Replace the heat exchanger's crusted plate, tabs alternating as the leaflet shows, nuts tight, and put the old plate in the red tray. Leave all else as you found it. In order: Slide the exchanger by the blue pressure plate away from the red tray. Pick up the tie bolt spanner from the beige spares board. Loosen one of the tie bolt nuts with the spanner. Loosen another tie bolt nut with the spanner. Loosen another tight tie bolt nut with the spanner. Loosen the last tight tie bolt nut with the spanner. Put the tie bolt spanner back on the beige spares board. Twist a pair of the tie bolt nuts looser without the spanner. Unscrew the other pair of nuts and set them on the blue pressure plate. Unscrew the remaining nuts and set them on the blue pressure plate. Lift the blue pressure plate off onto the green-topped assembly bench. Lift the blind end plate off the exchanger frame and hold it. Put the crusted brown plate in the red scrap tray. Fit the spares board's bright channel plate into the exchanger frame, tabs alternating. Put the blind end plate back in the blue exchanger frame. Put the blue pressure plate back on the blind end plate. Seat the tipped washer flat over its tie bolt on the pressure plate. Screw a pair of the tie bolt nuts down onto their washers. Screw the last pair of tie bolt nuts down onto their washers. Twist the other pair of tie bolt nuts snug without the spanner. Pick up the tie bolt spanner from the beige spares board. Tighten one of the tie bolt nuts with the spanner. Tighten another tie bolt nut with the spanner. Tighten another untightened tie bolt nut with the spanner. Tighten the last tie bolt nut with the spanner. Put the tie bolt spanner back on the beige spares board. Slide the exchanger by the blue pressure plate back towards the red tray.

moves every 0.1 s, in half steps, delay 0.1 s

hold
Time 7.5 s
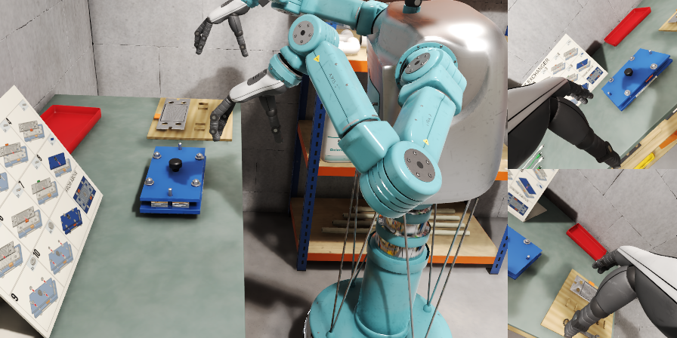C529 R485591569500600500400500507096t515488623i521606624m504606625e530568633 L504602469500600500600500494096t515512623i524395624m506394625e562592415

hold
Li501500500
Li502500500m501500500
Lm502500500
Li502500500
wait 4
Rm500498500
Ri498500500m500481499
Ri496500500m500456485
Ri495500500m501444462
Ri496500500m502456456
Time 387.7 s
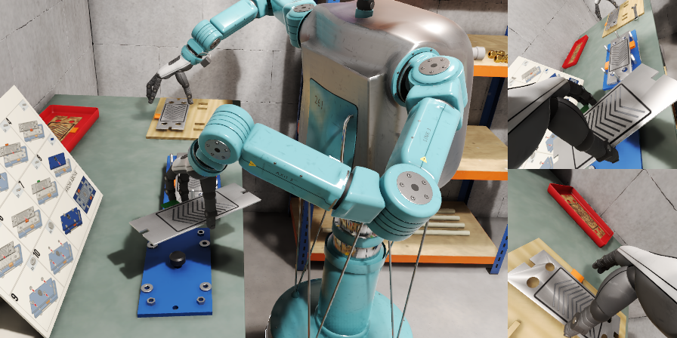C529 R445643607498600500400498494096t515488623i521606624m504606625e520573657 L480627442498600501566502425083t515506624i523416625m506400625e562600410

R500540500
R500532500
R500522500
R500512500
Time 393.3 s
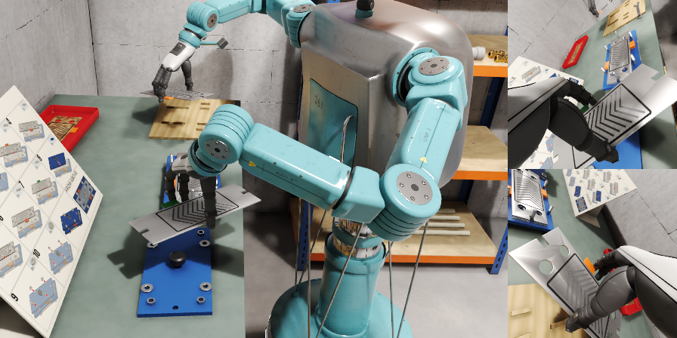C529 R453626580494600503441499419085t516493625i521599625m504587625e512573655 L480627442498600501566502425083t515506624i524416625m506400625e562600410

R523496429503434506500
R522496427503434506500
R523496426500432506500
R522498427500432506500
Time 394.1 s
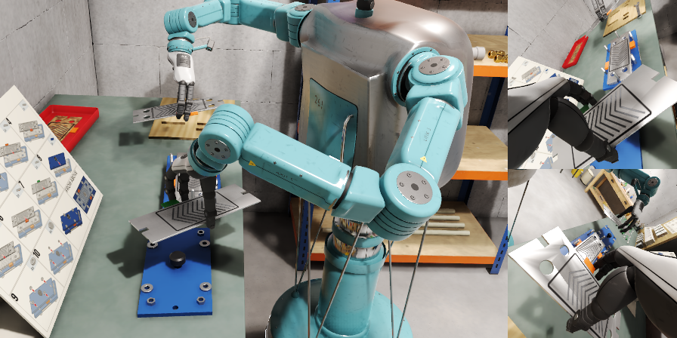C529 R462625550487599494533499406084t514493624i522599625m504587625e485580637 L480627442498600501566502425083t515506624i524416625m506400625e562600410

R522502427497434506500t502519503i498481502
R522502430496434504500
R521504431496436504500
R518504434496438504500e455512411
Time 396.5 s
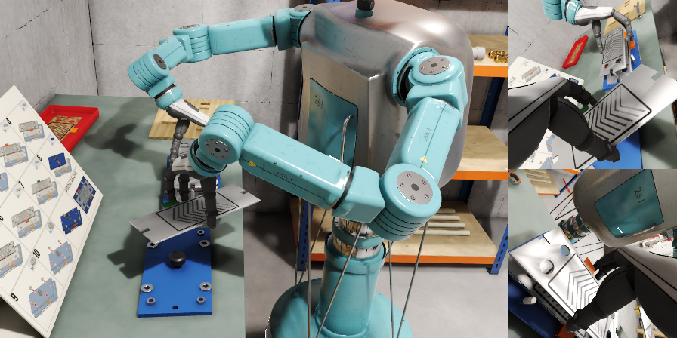C529 R475636507502596471599502512085t515493624i521599625m504587625e465591582 L480627442498600501566502425083t517506624i524416625m506400625e562600410

hold
R500500500
R500504500
R500508500 Lt498485502m501508500
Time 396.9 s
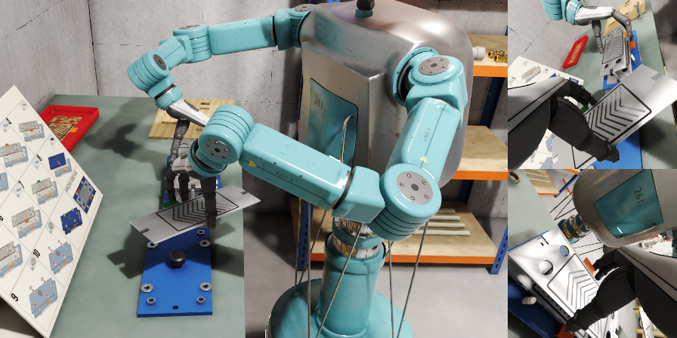C529 R475636507502596471599502512085t515492624i522597625m504587625e465591582 L480627442498600501566502425083t516506624i524416625m506400625e562600410

R500508500
R500508500
R500510500
R500510500
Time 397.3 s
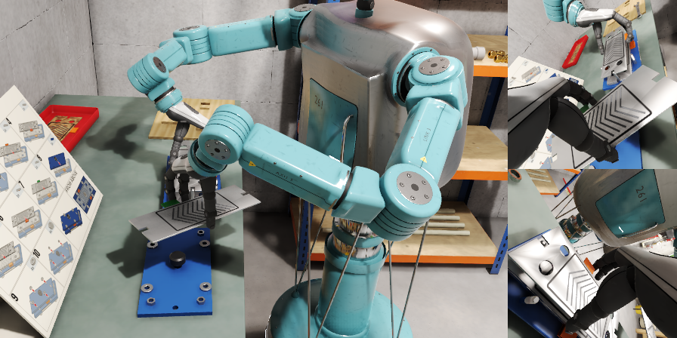C529 R475638507502596471599502512085t515492624i522597625m504587625e465592582 L480627442498600501566502425083t515506624i524416625m507400625e562600410

R500510500
R500512500t501520502m500498500
R496518502t501515500i499490500
R496524502
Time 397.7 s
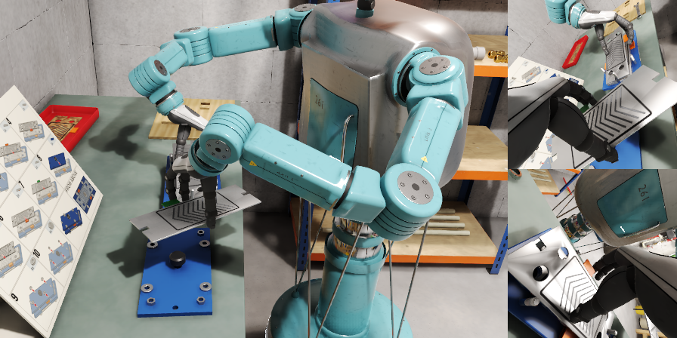C529 R476640507502595470599502512067t514505626i521588627m504586625e466593583 L481627442498600501566502425083t515506624i524416625m507400625e562600410

R497530500t502515499i500491499m500498499
R499534499m500498499 Lt501485502i499508500
R501530499t503515498i500493499m500496499
R501532499t504517498i500492499m500494499
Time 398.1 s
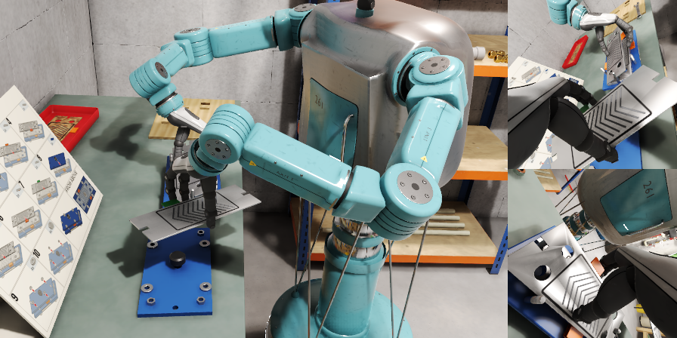C529 R475641507499595469599504512061t512507625i521582626m504584624e466594583 L481627442498600501566502425083t515506624i524416626m507400625e562600410

Rt505519498i500491499m500494500
Rt506522498i500490499m500493500
Rt507523498i500490499m500494500
Rt507524498i500490499m500494500
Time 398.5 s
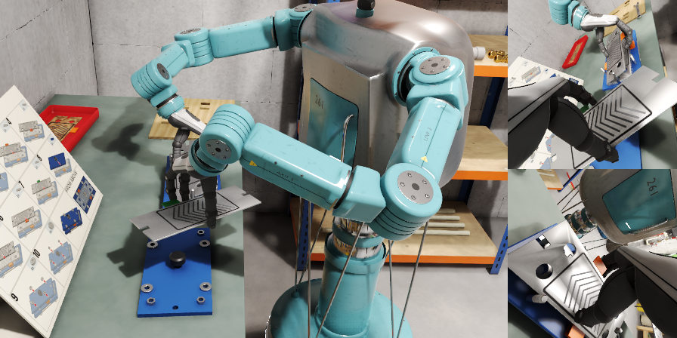C529 R475642507498595469599506511055t509506624i521577625m504576624e466594583 L481627442498600501566502425083t515506624i523416626m507400625e562600410

Rt507525498i500490499
R501520501t507521500i500494501m500500501
R501512501t506506502i500509503m500515502
R501506501t506488501i500524501m500527502
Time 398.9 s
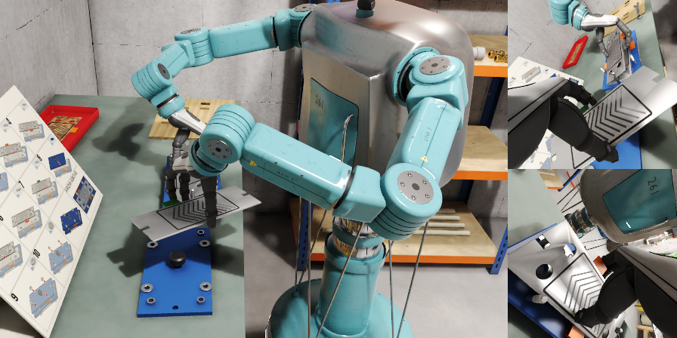C529 R475642507498595469599506511054t509506624i521577625m504572625e466594583 L481627442498600501566502425083t515506624i523416626m507400625e562600410

R501502501t506484500i500526499m500528501
R500500500t507480497i500522496m500522499
R500498500t506485496i500510497
R500496500t503493498i500502499m500505499
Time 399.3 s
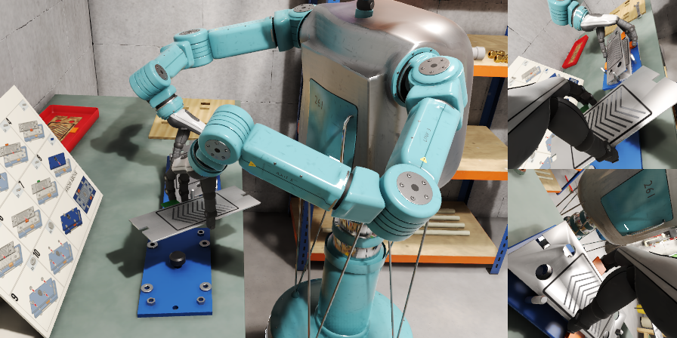C529 R475642507501596470599503512096t515488623i521605624m504603626e466594582 L480627442498600501566502425083t515506624i523416626m507400625e562600410

R501496501t500499500
Rt499503501
Rt499504501i500504499
Ri500505498
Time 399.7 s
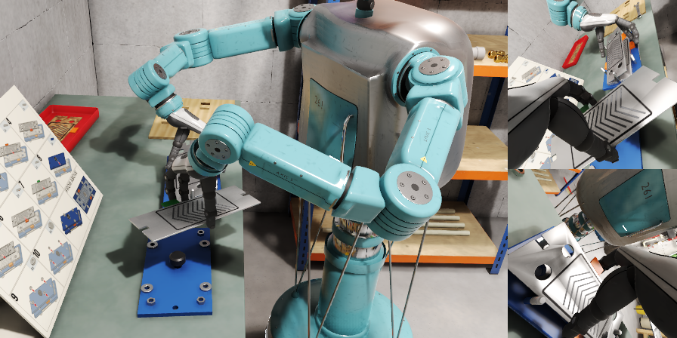C529 R475641507502596471599502512096t516486622i521603625m504606625e466594582 L480627442498600501566502425083t515506624i523416626m507400625e562600410

Ri500504499 Lt502485502m499508500
Ri500501500
hold
hold
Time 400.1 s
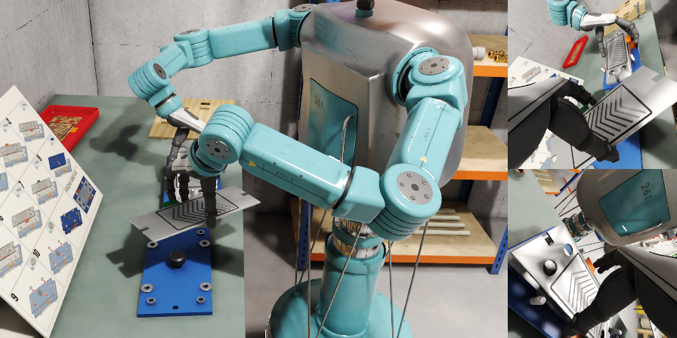C529 R475641507502596471599502512096t516488623i521607624m504606625e466594582 L480627442498600501566502425083t517506624i523416626m506400625e562600410

hold
hold
Ri500501500 Lt499485502
hold
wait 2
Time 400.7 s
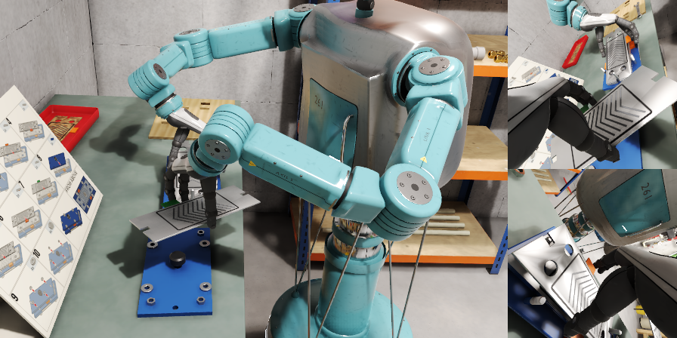C529 R475641507502596471599502512096t516488623i521606624m504606625e466594582 L480627442498600501566502425083t516506624i523416626m506400625e562600410

hold
hold
hold
Lt498485502m501508500
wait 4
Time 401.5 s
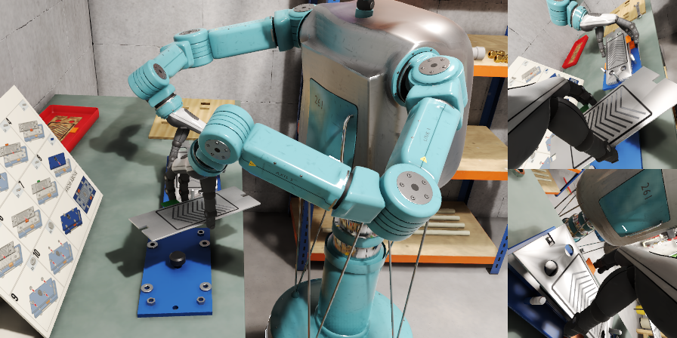C529 R475641507502596471599502512096t516488623i521606624m504606625e466594582 L480627442498600501566502425083t514506624i523416626m507400625e562600410

hold
hold
hold
hold
hold
Lt501485502
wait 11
Lt502485503m499508501
hold
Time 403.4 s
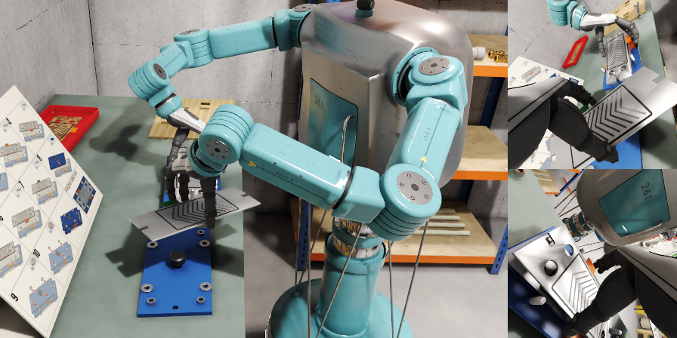C529 R475641507502596471599502512096t516488623i521606624m504606625e466594582 L480627442498600501566502425083t515506624i523416626m507400625e562600410

hold
hold
hold
hold
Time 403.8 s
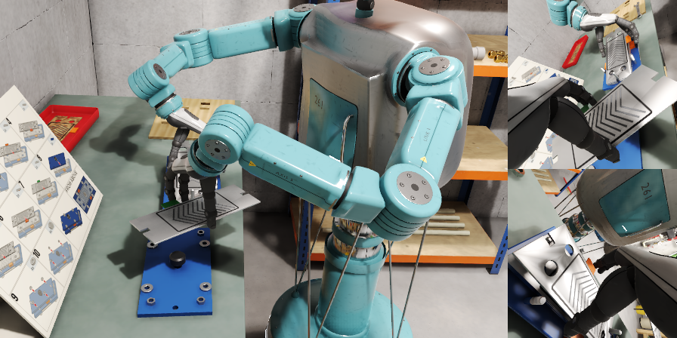C529 R475641507502596471599502512096t516488623i521606624m504606625e466594582 L480627442498600501566502425083t516506625i523416626m506400625e562600410

Lt499485502
hold
hold
hold
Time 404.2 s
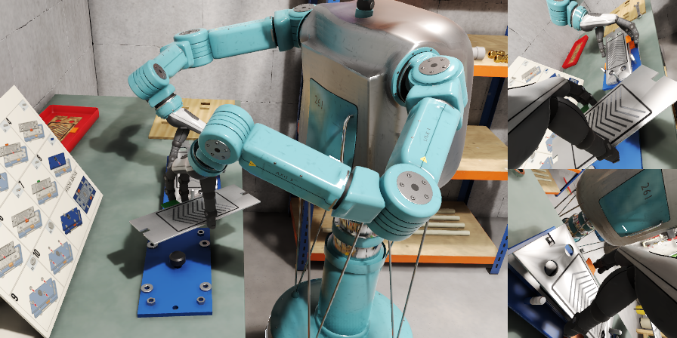C529 R475641507502596471599502512096t516488623i521606624m504606625e466594582 L480627442498600501566502425083t516506625i523416626m506400625e562600410

hold
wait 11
Lt499485502m501508500
hold
hold
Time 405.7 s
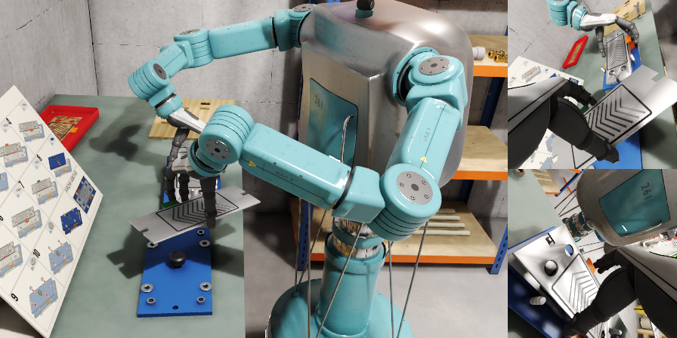C529 R475641507502596471599502512096t516488623i521606624m504606625e466594582 L480627442498600501566502425083t515506624i523416626m506400625e562600410

hold
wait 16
Lt501485502m499508500
hold
hold
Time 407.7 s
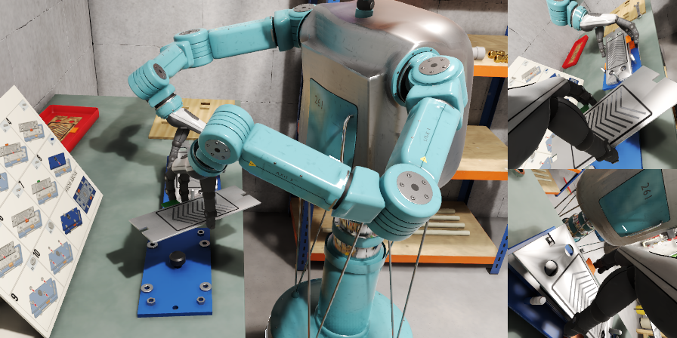C529 R475641507502596471599502512096t516488623i521606624m504606625e466594582 L480627442498600501566502425083t515506624i523416626m506400625e562600410

hold
hold
hold
hold
hold
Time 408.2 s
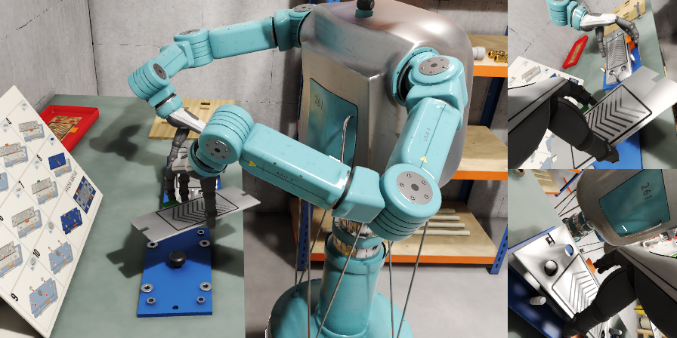C529 R475641507502596471599502512096t516488623i521606624m504606625e466594582 L480627442498600501566502425083t515506624i523416626m506400625e562600410

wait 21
Lt499485502m501508500
hold
hold
hold
hold
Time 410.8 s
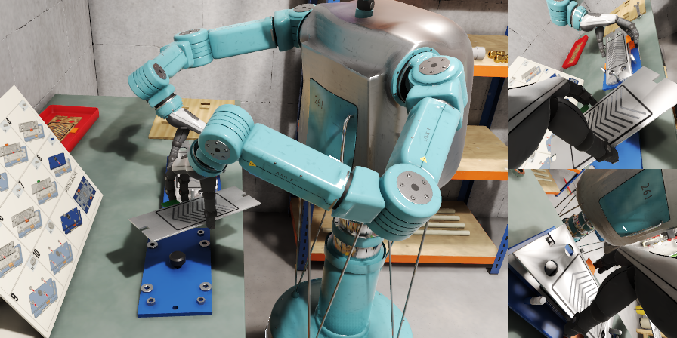C529 R475641507502596471599502512096t516488623i521606624m504606625e466594582 L480627442498600501566502425083t515506624i523416626m507400625e562600410

hold
hold
hold
hold
hold
Lt501485502
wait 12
Lt502484503m499508501
hold
hold
hold
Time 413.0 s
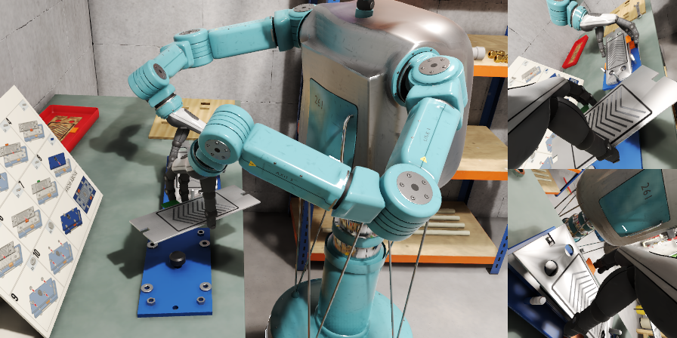C529 R475641507502596471599502512096t516488623i521606624m504606625e466594582 L480627442498600501566502425083t517506625i523416626m506400625e562600410

R500500497511498500500 Lt500485502
R500498497521498501500
R501498496527498501500e499478452
R501500496528498502500
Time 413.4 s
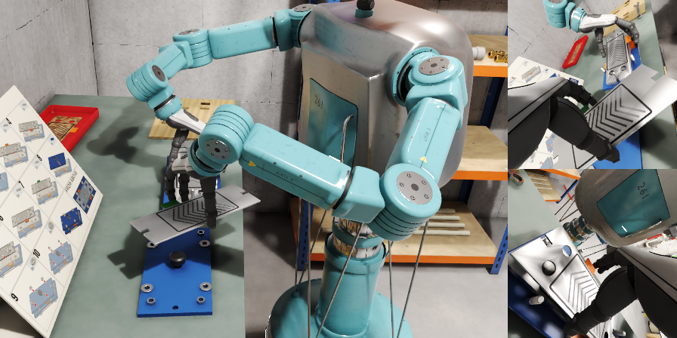C529 R475641507502598482599500514096t516488623i521606624m504606625e466592576 L480627442498600501566502425083t517506624i523416626m506400626e562600410

R501500496528496502500 Lt499485502
R501500496527496501500
hold
R500500500506500500500
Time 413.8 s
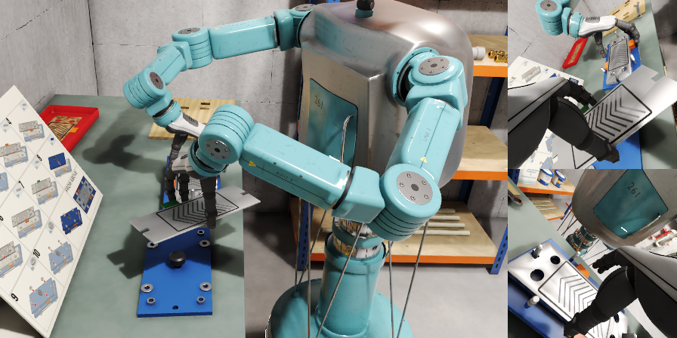C529 R475641507502600500599498516096t516488623i521606624m504606625e467589567 L480627442498600501566502425083t516506624i523416626m506400626e562600410

hold
hold
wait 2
Lt498485502
hold
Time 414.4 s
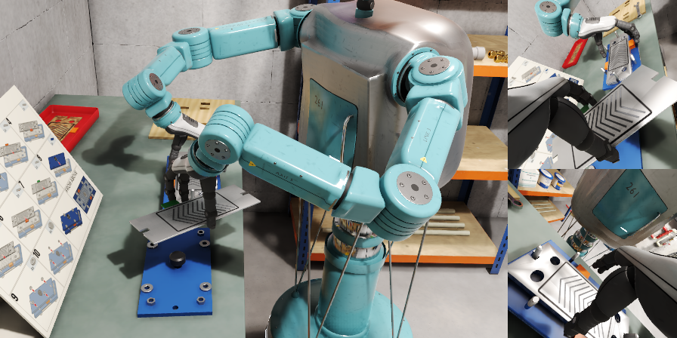C529 R475641507502600500599498516096t516488623i521606624m504606625e467589567 L480627442498600501566502425083t516506624i523416626m506400626e562600410

Rt499509502i500493501m500497500
Rt499511502i500491501m500495500
hold
Rt500506500i500495500m500495500
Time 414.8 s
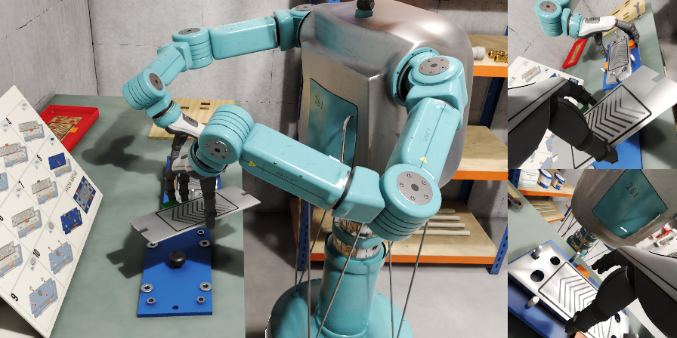C529 R475641507502600500599498516089t515496624i521598625m504603625e467589567 L480627442498600501566502425083t514506624i523416626m506400626e562600410

Rt500504500i500494500m500495500
Rt500503500i500494500m500495500 Lt501485502
Rt500505500i500494500m500495500
Rt500505500i500494500m500495500
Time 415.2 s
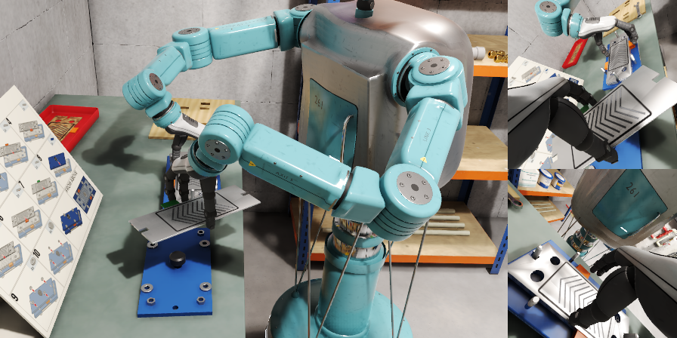C529 R475641507502600500599498516078t515501625i521591625m504597625e467589567 L480627442498600501566502425083t514506624i523416626m506400626e562600410

Ri500494500m500495500
Rt500504500i500494500m500495500
Rt500504500i500494500m500495500
Rt500504500i500495500m500495500
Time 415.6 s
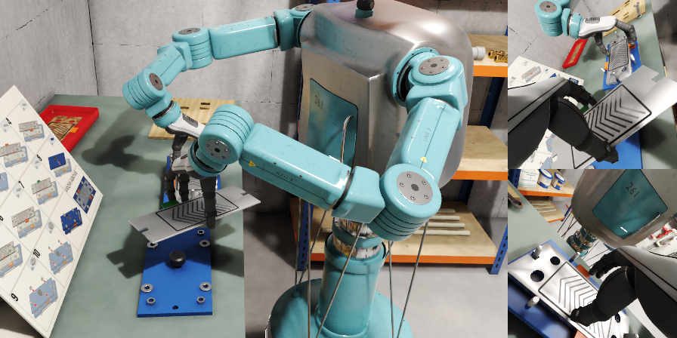C529 R475641507502600500599498516067t515506624i521584625m504591625e467589567 L480627442498600501566502425083t515506624i523416626m506400626e562600410

Rt500504500i500495500m500495500
Rt500504500i500495500m500495500
Rt500504500i500495500m500495500
Rt500504500i500495500m500495500
